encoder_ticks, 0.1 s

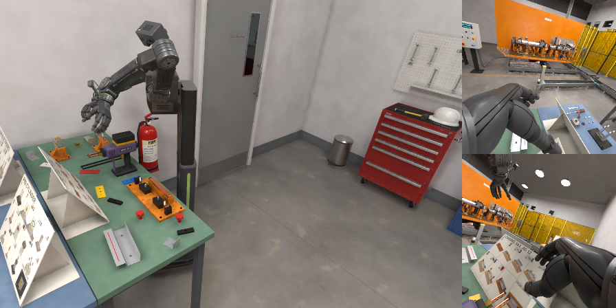R joints 55 44 -74 123 50 -24 36, 422 48 340, 1 63 -78, 56 64 52, 40, tips 13 13 105, 18 66 106, 4 66 105, -10 66 102, -23 68 91. L joints 12 141 -21 141 -115 76 11, 361 488 500, 68 36 -64, 50 -87 5, 81, tips 13 8 104, 18 -87 105, 3 -88 105, -10 -87 102, -24 -86 87. Torso joints 931. Base. Camera 150 1645 1009, -29 -83 -49, -96 27 10
2671,2549,1203,3450,2616,1780,2459,40,13,13,105,18,66,106,4,66,105,-10,66,102,-23,68,91,2180,3651,1812,3653,743,2907,2177,81,13,8,104,18,-87,105,3,-88,105,-10,-87,102,-24,-86,87,931,0,0,2048

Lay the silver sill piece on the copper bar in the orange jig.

2671,2548,1203,3450,2616,1780,2459,40,13,14,105,18,66,106,4,66,105,-10,66,102,-23,68,91,2190,3593,1713,3621,755,2846,2132,70,13,5,104,18,-84,105,3,-84,105,-11,-84,102,-24,-85,88,931,0,0,2048
